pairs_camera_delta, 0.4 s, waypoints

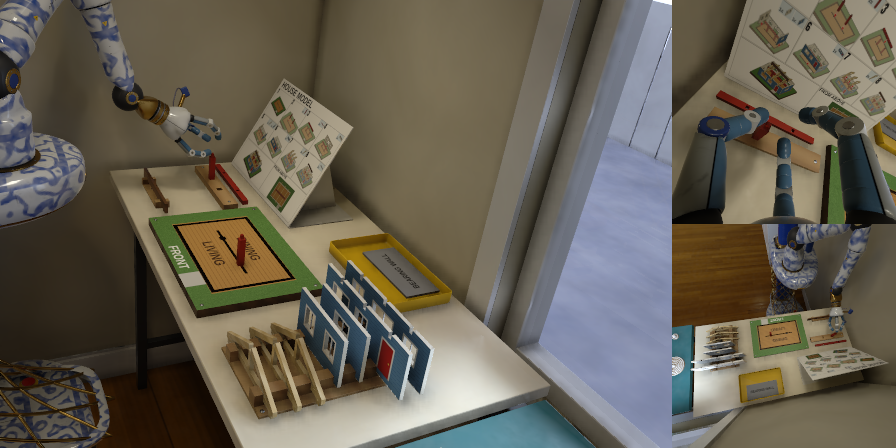R -341 -222 1764, 68 37 64, 47 45 -76, 40, tips 0 -28 147, 24 14 147, -24 14 147. Base. Camera 764, 13 -88 -46

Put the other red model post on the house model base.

position x=-2 y=+33 z=+27 rotation rx=-0.2 ry=+0.6 rz=-0.1 thumb thumb_x=+0 thumb_y=+0 thumb_z=+0 index index_x=+0 index_y=+0 index_z=+0 middle middle_x=+1 middle_y=+0 middle_z=-1 | base forward=+0 left=+0 turn_left=+0.0
